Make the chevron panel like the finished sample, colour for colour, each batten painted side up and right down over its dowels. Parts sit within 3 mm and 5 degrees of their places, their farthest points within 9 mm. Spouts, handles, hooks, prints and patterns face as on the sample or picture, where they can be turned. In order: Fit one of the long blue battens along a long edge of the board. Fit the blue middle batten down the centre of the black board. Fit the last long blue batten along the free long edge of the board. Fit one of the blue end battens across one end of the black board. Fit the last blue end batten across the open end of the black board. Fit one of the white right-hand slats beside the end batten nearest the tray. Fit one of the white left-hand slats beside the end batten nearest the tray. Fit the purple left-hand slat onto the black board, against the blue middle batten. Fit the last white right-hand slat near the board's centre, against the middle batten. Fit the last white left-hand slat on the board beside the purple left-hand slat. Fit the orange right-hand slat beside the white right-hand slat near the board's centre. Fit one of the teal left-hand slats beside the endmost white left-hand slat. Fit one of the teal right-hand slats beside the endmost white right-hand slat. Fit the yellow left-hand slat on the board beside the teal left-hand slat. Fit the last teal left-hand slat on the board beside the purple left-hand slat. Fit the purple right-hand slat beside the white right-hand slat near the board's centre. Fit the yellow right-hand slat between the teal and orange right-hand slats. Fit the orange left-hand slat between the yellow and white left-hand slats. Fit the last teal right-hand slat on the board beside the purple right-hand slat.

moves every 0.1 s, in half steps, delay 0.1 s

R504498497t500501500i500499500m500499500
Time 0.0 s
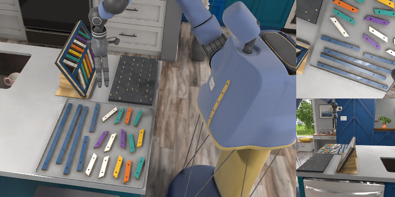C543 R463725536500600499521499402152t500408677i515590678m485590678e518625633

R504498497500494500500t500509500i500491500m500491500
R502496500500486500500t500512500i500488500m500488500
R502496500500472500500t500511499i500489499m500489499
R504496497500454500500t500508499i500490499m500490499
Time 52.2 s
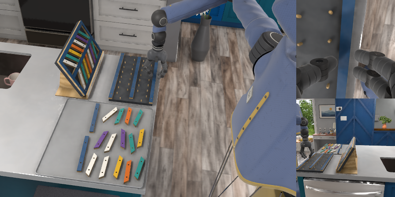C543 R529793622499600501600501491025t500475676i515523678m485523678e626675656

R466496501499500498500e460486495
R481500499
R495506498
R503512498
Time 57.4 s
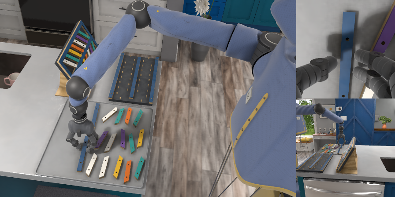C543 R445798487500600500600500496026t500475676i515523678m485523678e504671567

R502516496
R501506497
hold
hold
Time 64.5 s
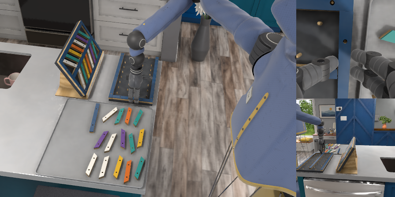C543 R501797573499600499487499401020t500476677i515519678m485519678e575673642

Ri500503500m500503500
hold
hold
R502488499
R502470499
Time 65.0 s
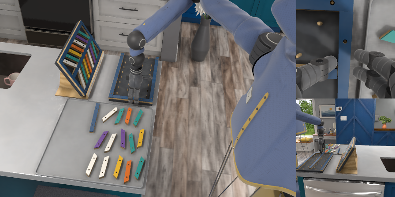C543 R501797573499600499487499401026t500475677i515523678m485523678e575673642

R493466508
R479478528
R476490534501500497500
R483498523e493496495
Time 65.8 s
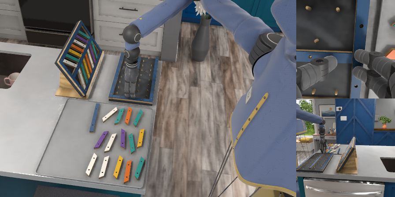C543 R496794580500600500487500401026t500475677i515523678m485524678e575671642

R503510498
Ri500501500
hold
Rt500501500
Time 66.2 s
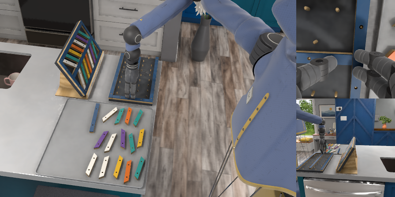C543 R496794580499600500487500401026t500475676i515523678m485523678e575671642

hold
R503502498
R502490496
R498480492500494500500
R489472488500484500500
R480472481500476500500
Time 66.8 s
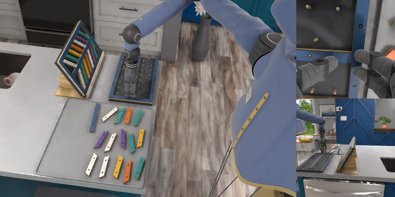C543 R495792579500600500491500400026t500476677i515524678m485524678e575671642

R472480475500468500500t500499500
R465490471500464500500e460488479
R465494471500462500500
R466494473500462500500
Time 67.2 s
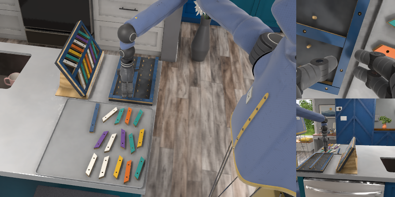C543 R488789574500600500516500401026t500475677i515524678m485524678e568668639

R467496475500462500500
R468496472500462500500
R468496472500462500500
R468496472501464502500e462490473
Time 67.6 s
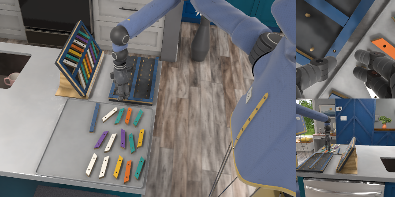C543 R481789569500600500544500410026t500475677i515524678m485524678e560667634

R466498473501464502500
R466496473500462500500
R466496473500462500500
R465496471498462501500
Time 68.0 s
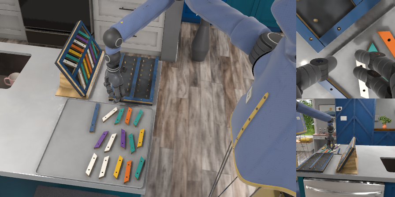C543 R473789563501600500568500427026t500475677i515524678m485524678e551664628

R466498473498462501500
R466498473501462502500
R469498474501464502500
R468498472500464500500e466492469
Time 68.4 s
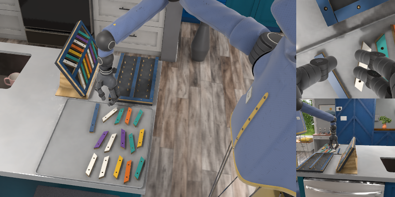C543 R465789558500600500587500450026t500475677i515524678m485524678e544663621

R466498473500462500500e465492467
R466500473501464502500e469496469
R470504476501466502500
R476504477500470500500
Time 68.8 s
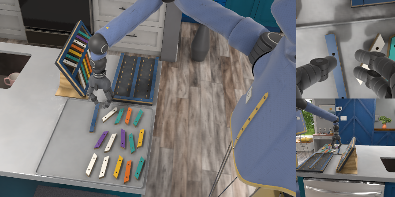C543 R457790552500600500597500476026t500475677i515524678m485524678e536661614

R480504481498476501500
R488508486498484501500
R493512492500490500500
R497508495
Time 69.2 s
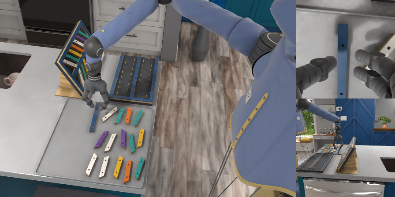C543 R453792549500600500600500492026t500475677i515524678m485524678e532662610

R501502497
R503498498501500502500
R503498498
hold
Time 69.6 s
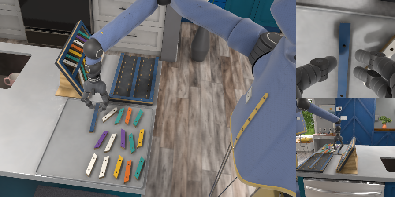C543 R452793549500600500600500494026t500475677i515524678m485524678e531662609

R499504498
R496516498500498500500
R496524498
R499526498
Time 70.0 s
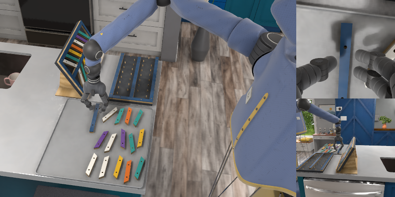C543 R452796549500600500600500495026t500475677i515524678m485524678e530664608

R501524497
R501518497
R503510498
R503502498
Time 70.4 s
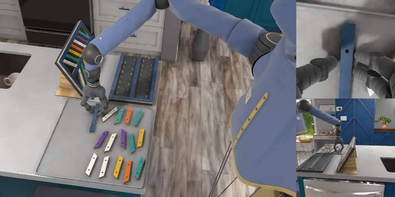C543 R451801549500600500600500495026t500475676i515524678m485524678e529667607

hold
Rt500501500
hold
Rt500505500i500495500m500495500
hold
Rt500505500i500495500m500494500
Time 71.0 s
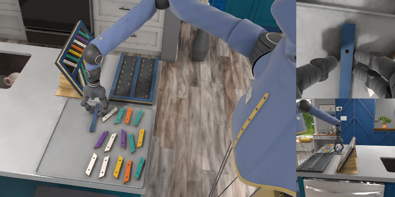C543 R451801549500600500600500495025t500475677i515523678m485523678e529667608

Rt500506500i500495500m500495500
R505500497i500495500m500495500
Rt500507499i500495500m500494500
Rt500505498i500498499m500497499
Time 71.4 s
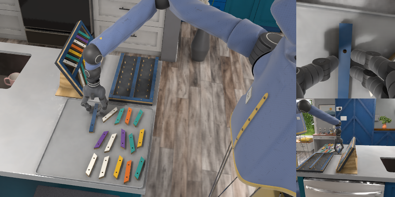C543 R451801549499600500600501495017t500477678i515517678m485517679e529667608

Rt500510496i500495498m500494497
Rt500515494i500492496m500491496
Rt500516494i500490496m500490496
hold
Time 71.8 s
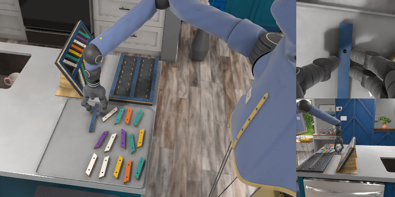C543 R451801549499600500600501495015t500479677i515516678m485516678e529667608

Rm500490496
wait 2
R503488498e498492497
R504474500
R510454510500506500500
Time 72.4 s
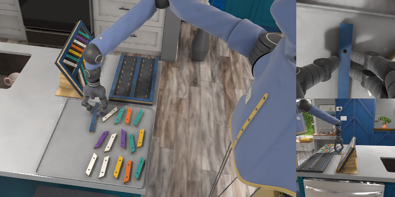C543 R451800549500600500600500495014t500479677i515516678m485516678e529666607

R521444525500512500500
R539450549500520500500
R551460570500530500500
R557476585499534498500e568498563
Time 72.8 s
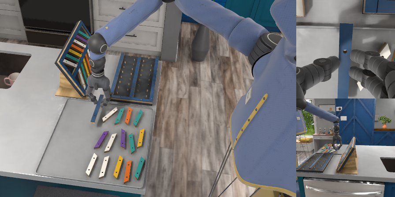C543 R457789557499600500598501482014t500479677i515516678m485516678e537662615

R557490587499534498500e568504558
R558494589502536499500e571508556
R558496589502536499500e575512554
R555496588500536500500e574512550
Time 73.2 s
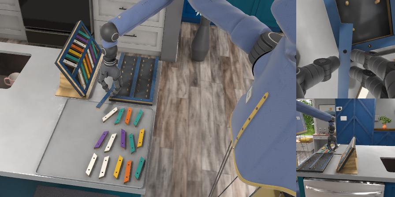C543 R470788578499600500590500456014t500479677i515516678m485516678e553661629

R555498588500536500500
R554496591502536499500
R552496592502536499500
R551496590502536499500e573512535
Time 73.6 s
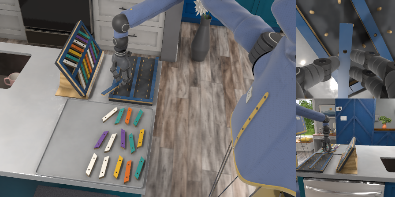C543 R482788599500600500574500433014t500479677i515516678m485516678e572664640

R551498590502534499500e573510532
R550496591500534500500e574512529
R549496594500536500500e569514525
R549496594502536499500e562512520
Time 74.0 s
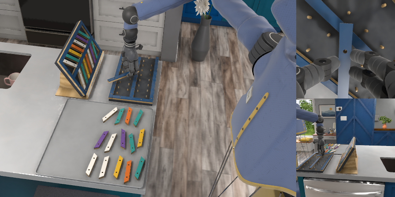C543 R491788617499600499556500417014t500479677i515516678m485516678e590666648

R546496593502536499500
R547496595502536499500
R545496596502536499500
R544496594503536501500
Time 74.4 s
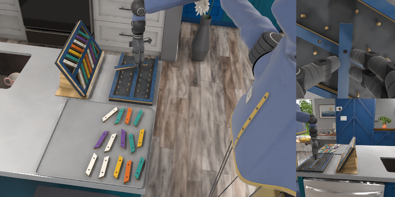C543 R503788642500600499527499404014t500479677i515516678m485516678e605669652

R543496595503536501500
R539500588502532499500e528506505
R536504580502530499500e517502502
R529506567503526501500
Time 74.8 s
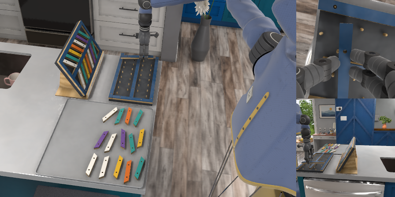C543 R512788663500600499501499400014t500479677i515516678m485516678e615672654

R523510549503518501500
R514510529502510499500
R508512514500506500500
R504506502
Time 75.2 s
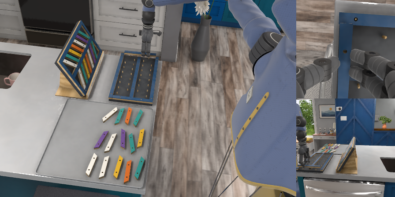C543 R516791673500600499489499401014t500479677i515516678m485516678e618673655

R503498498503500501500
hold
hold
R499502498
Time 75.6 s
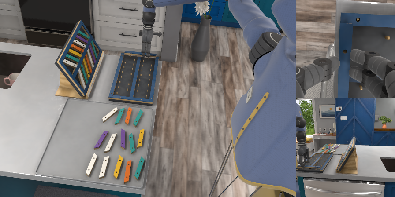C543 R516792674500600500488500401014t500479677i515516678m485516678e619674655

R496506500498500501500
R497506499
R501506497t500514495i500489496m500489496
R503506498
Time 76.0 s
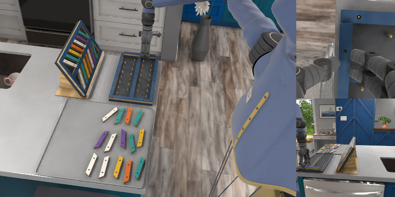C543 R515794674500600499488499401014t500479677i515516678m485516678e617674655

R503504498
R501506497
R501510497
R501506497
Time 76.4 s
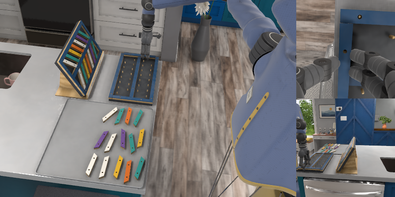C543 R515796674500600499488499401014t500479677i515516678m485516678e617674655

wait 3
Rt500507498i500495498m500494498
Rt500501500i500499500m500499500
Rt500499500i500501500m500502500
Rt500497500i500503500m500503500
Rt500497500i500504500m500504500
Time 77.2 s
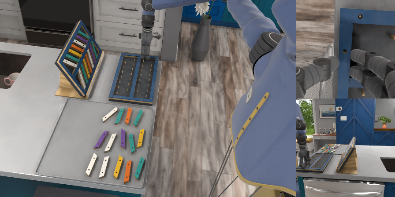C543 R515797674499600500488500401017t500478677i515517678m485517679e617674655

Rt500496500i500506500m500506500
Rt500499500m500504500
hold
R503496498
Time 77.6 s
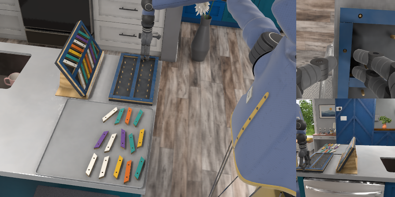C543 R515797674499600500488499401026t500474677i515522678m485523679e617674655

hold
R501486497
R501470497
R487466510
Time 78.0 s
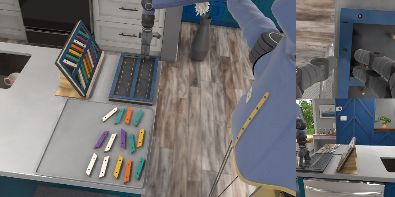C543 R515796674499600500488499401026t500475677i515523678m485523679e617674655

R462478531
R452490537
R465498524502500499500
R485504511e463496491
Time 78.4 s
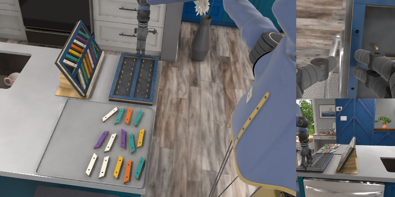C543 R507792680500600499488499401026t500475677i515523678m485523679e609673654

R500508500
R506508494
R507510496
R502508496t500500499m500501500
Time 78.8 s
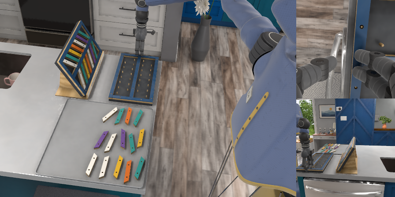C543 R506794681500600500488500401025t500475677i515523678m485522678e606672653

R502508499
Rm500503501
hold
Ri500502501
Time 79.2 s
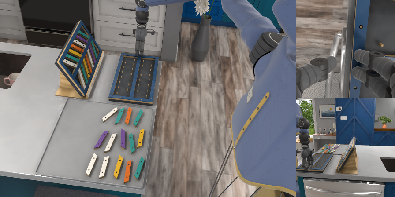C543 R506795681499600499488499401025t500475676i515523677m485522677e606672653

R502500499m500504501
R502488499
R499476482502498499500m500504501
R493466456502492499500m500501500
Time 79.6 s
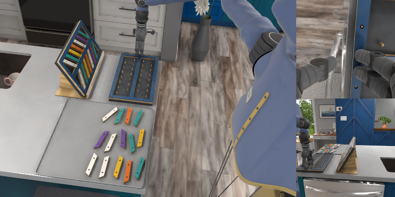C543 R506794681500600500488499401027t500475676i515524678m485525678e606672653

R487470429502488499500i500499500m500499500
R482480407500484500500m500498500
R478488395500480500500e479490496
R476494392500478500500e471490493
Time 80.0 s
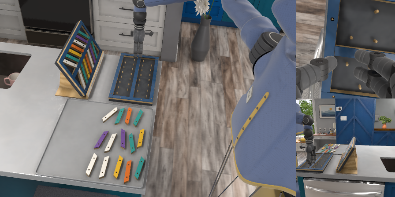C543 R503789664500600501499501400026t500475676i515524678m485524678e607671653

R475498390497478499500e466492492
R477500391497480499500e463498491
R477496391497480499500e456496488
R479496390497478499500e456494488
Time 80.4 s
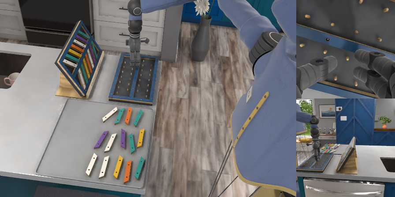C543 R497789640500600501515501401026t500475676i515523678m485524678e600669651

R477494391498478501500e453498485
R477496391500478500500e446492482
R475498392500480500500e443492480
R476496392498480501500e442498478
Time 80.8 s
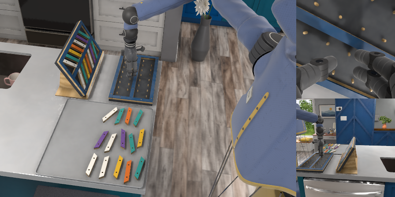C543 R491789616500600501532501405026t500475676i515523678m485524678e590667648

R478496393497478499500e437496474
R478498393497480499500e435492470
R477498391498480501500
R475496390498478501500
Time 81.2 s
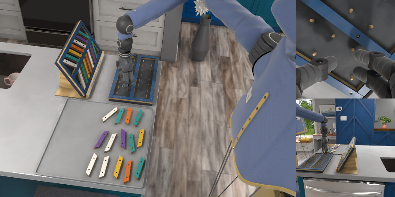C543 R486789593500600500546500411026t500475676i515523678m485524678e575665642

R476496394500478500500
R477496391500480500500e427496456
R477496391498480501500e430494454
R478498393498480501500e431498452
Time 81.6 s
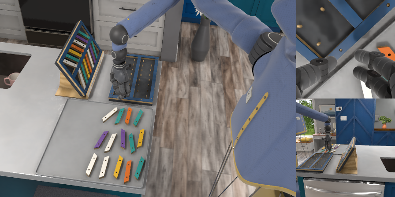C543 R480789569500600501560501420026t500475676i515523678m485524678e559664633

R476498394500480500500e428502446
R476496392500478500500e428500442
R477498391497478499500e430504438
R476496389498478501500e435500438
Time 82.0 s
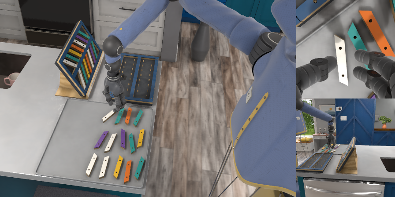C543 R474789545500600501573500431026t500475676i515523678m485524678e543662620

R475496392498480501500e433504430
R478496393500480500500e436502428
R478496393500480500500e439500424
R478498393500480500500e441508425
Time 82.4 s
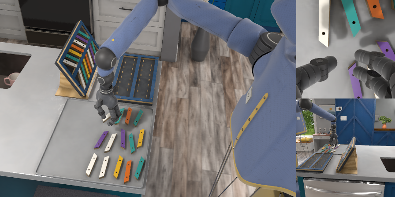C543 R469789521500600500583500444026t500475676i515523678m485524678e527662604

R476494392498478501500e445506423
R477498391498478501500e447506419
R476500394500480500500e450502411
R476498392500480500500
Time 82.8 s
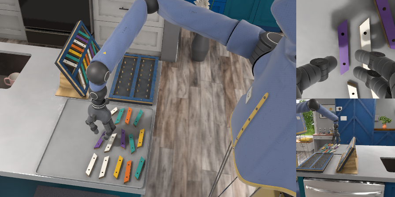C543 R463789497501600500591500458026t500475676i515523678m485524678e514662586

R477498395499480503500
R479500402499480503500
R484506415498484501500
R487508429498488501500
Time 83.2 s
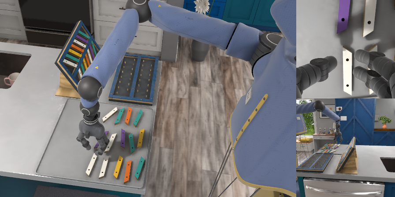C543 R458789475500600500596500472026t500475676i515523678m485524678e504663565

R491510452500490500500e484506456
R496514472
R499510487
R501504497499500503500
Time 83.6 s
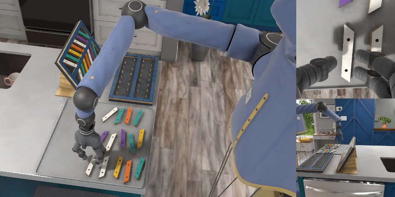C543 R456793466501600500598499478026t500475676i515523678m485524678e500664554

hold
hold
R502498496
hold
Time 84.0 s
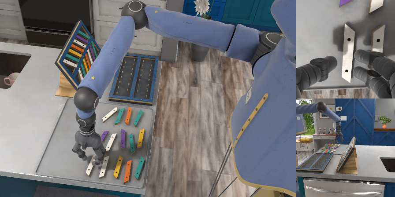C543 R455793466500600500598500478026t500475676i515523678m485524678e500665555

hold
hold
R503498498
hold
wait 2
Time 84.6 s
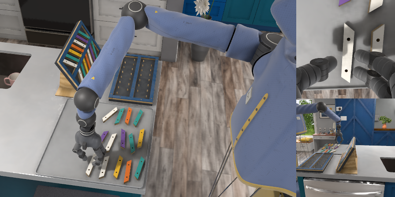C543 R456793466500600500598500478026t500475676i515523678m485524678e500665555

R505510497
R508524498
R506528499
R503526498
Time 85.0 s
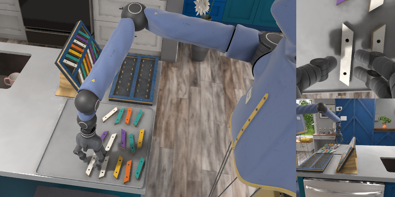C543 R456797466500600500598500478026t500475676i515523678m485524678e500667555

R503522498
R503516498
hold
R502500499
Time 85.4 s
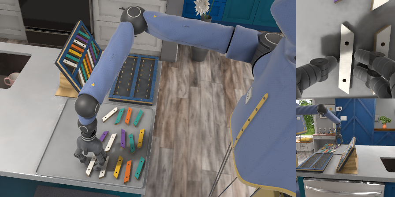C543 R456801466500600500598500478026t500475676i515523678m485523678e500671554

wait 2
Rt500504500i500495500m500495500
hold
Rt500504500
Rt500504500i500494499m500495500
